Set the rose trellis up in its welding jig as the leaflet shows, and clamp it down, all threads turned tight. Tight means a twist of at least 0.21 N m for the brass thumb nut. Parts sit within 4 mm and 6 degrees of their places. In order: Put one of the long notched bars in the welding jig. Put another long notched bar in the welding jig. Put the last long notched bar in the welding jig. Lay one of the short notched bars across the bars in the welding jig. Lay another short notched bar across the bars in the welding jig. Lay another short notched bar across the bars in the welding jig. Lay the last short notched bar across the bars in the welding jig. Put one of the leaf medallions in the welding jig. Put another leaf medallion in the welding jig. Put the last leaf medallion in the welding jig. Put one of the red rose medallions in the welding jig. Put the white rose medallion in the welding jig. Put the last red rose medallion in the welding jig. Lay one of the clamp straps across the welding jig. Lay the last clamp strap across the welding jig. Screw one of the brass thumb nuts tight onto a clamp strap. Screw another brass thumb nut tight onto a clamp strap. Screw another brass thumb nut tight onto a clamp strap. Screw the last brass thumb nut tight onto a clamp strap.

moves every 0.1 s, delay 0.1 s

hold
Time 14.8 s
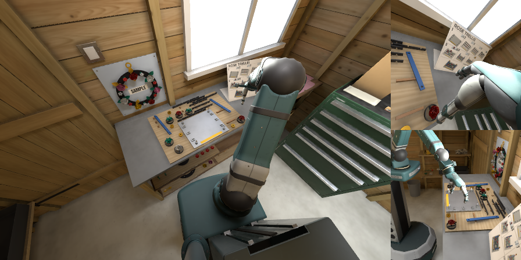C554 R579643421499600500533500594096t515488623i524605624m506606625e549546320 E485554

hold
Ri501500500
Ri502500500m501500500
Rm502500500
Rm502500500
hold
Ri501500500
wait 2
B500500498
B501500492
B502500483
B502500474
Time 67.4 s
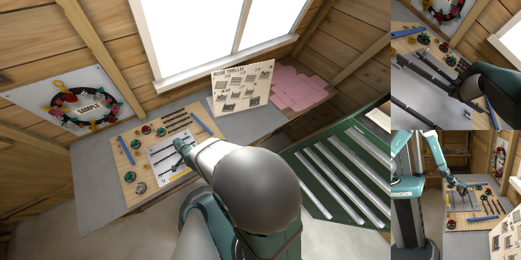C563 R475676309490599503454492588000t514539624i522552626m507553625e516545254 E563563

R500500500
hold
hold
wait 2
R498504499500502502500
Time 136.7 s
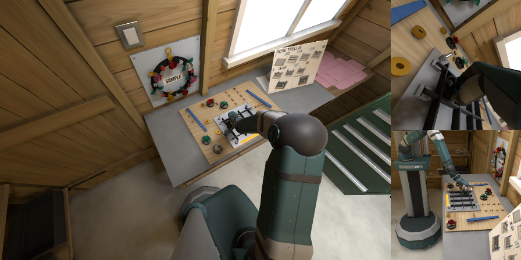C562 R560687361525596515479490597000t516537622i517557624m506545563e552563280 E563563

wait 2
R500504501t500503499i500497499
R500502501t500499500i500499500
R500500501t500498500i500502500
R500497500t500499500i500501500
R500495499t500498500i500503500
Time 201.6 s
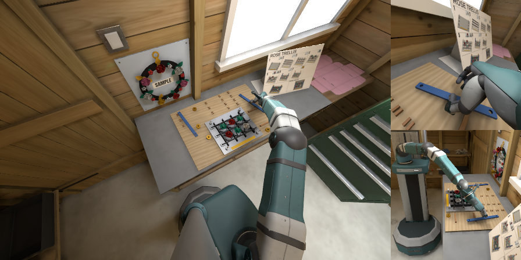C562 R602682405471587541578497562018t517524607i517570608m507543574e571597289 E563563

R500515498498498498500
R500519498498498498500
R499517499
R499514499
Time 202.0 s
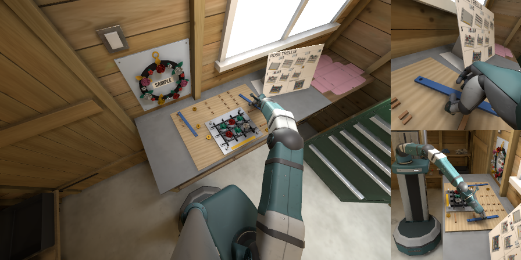C563 R602687404472588538576497564018t517524607i517570608m507543574e572600290 E563563

R500513499
R501508500
hold
hold
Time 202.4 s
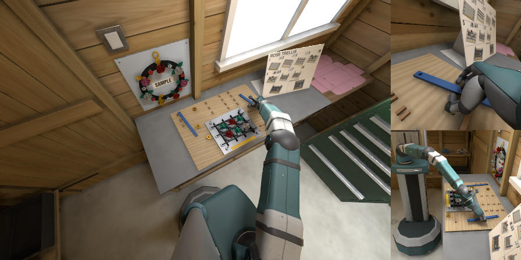C563 R602692404472588538576496564018t517524607i517570608m507543574e572604290 E563563

Rt501505500i500495500
hold
Ri500495500
Ri501495500
Rt500501500i501495500
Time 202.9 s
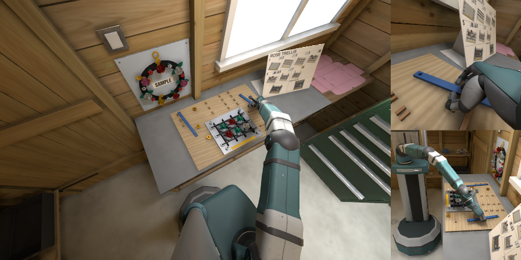C562 R602692404472588538576496564011t518528607i517565608m507543574e572604290 E563563

Rt500502500i501495500
Rt500503499i500500499
Rt500500499i500499499
Rt500507496i501491495m500500499
Rt501515493i503483491m500500497
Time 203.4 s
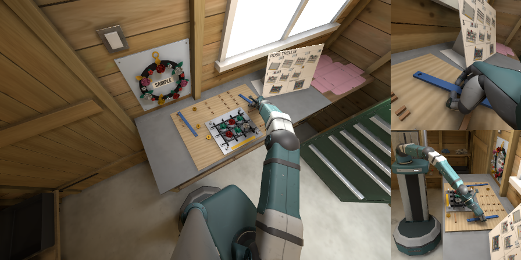C562 R602692404472588538576496564008t518530607i518563608m507543574e572604290 E563563

Rt502521489i504479487
Rm500500497
Rt502523487i503479486m500500497
Rm500500497
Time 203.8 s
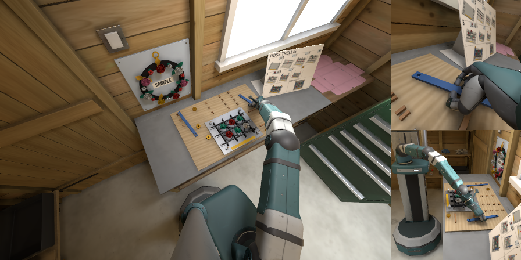C562 R602691404472588538576496564006t518530607i519561608m507543571e572604290 E563563

Rm500500497
hold
Ri504478485m500500497
R500498500
R500486500
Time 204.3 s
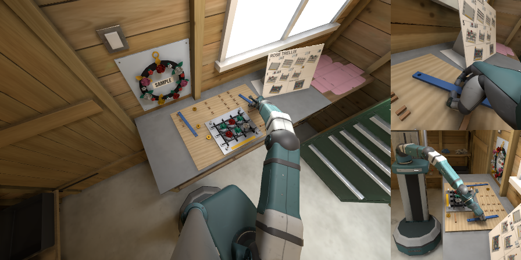C562 R602691404472588538576496564006t518531607i518561609m507543567e572604290 E563563

R502472499m500501497
R509461495501502500500
R518461489501504501500
R532473481501508502500
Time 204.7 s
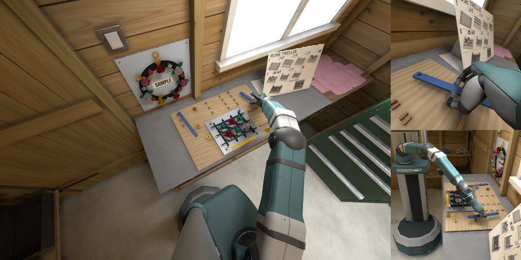C563 R603683403472588539577496564007t518531607i519561609m507544564e572596289 E563563

R543487475502510503500
R548497472503511503500
R546499474503511503500
R538499477502509502500
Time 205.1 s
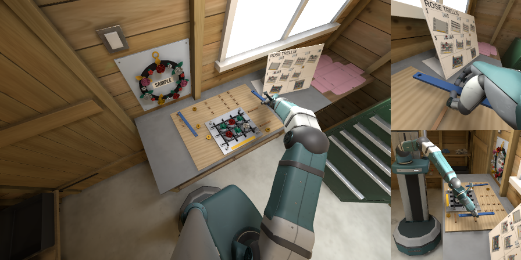C563 R619675394475586545585497553007t518531607i519561609m507544563e578587284 E563563

R529499483502507502500
R517499490
hold
hold
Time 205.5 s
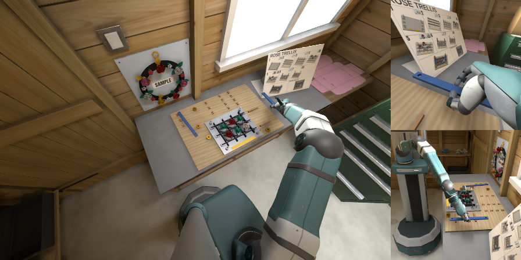C562 R631675387477584550590498544007t518531607i519561609m507544563e583585281 E563563

hold
R501499499500500500500 B496500500
B486500500
B470500499
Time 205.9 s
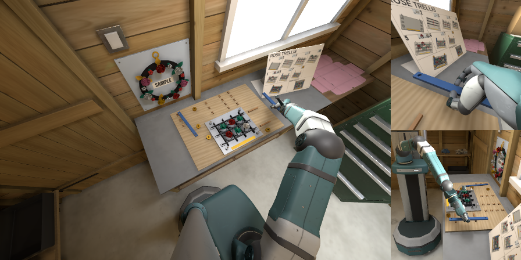C563 R631676387477584550590498544007t518531607i519561609m507544563e583585281 E563563

B456500498
B445500498
B440500497
B440500497
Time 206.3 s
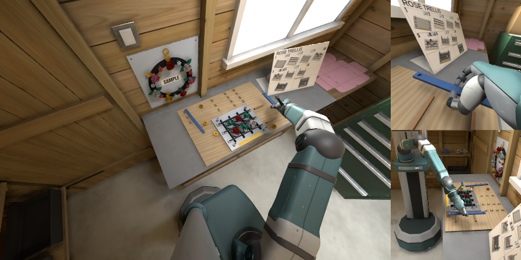C563 R631676387477584550590498544007t518531607i519561609m507544563e583585281 E563563

B446500497
B456500498
B470500499
B485500500
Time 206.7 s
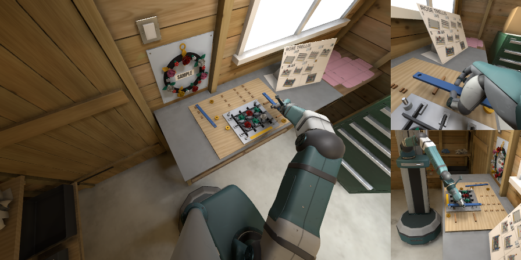C562 R632675387478584550590498544007t518531607i519561609m507544563e584585281 E563563

hold
hold
hold
hold
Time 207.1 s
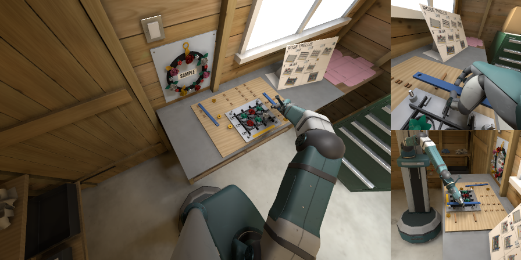C563 R631676387478584550590498544007t518531607i519561609m507544563e583585281 E563563

hold
hold
R493498496500499500500
R485498493
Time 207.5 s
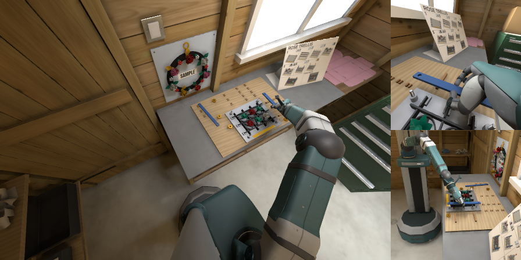C563 R631676387478584550590498544007t518531607i519561609m507544563e583585281 E563563

R482497492500498500500
R485498493
R491498496500499500500
hold
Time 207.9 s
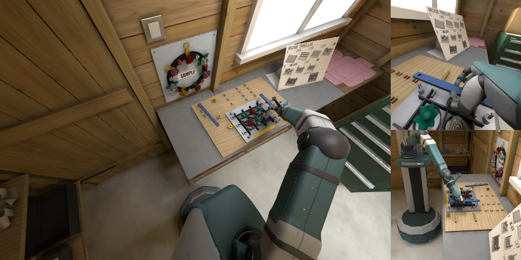C563 R625675384477584549589498546007t518531607i519561609m507544563e581580280 E563563

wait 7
R500499499
hold
hold
hold
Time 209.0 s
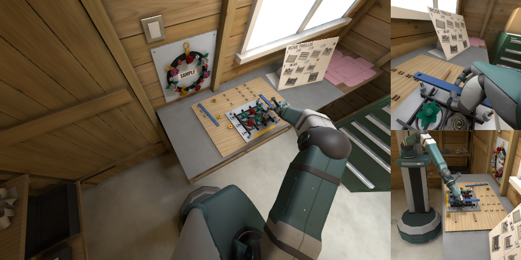C563 R624675384476584549589498546007t518531607i519561609m507544563e580580280 E563563

R499506498
R499513497
R499514497501500500500
R500509499
R500506499
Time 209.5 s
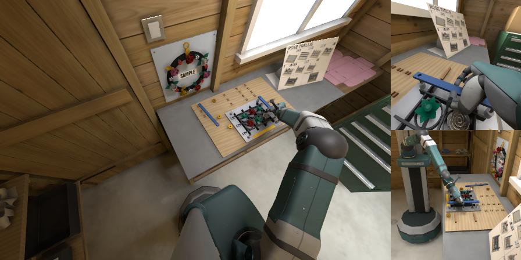C563 R624679383477584549589498546007t518531607i519561609m507544563e581582281 E563563

R500506499
R500509499
R500508499
R500504499
